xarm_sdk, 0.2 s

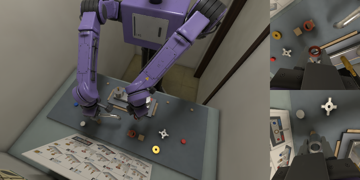R 618 -99 103, 1 -7 -100, -97 -24 1, 37. L 553 100 123, 1 0 -100, -60 -80 -1, 36. Base. Camera 798 199 744, -50 -22 -83, -38 92 -2
right.set_servo_cartesian([618.1, -98.5, 102.9, 179.6, -4.0, -76.1])
right.set_gripper_position(332)
left.set_servo_cartesian([553.4, 100.2, 123.1, -179.7, -0.3, -37.2])
left.set_gripper_position(323)
base.move(0.0, 0.0, 0.0)

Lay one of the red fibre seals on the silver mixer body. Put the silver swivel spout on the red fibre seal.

right.set_servo_cartesian([609.6, -104.6, 117.6, 179.1, -3.2, -64.1])
right.set_gripper_position(258)
left.set_servo_cartesian([500.3, 63.0, 154.4, -180.1, 0.0, -28.2])
left.set_gripper_position(267)
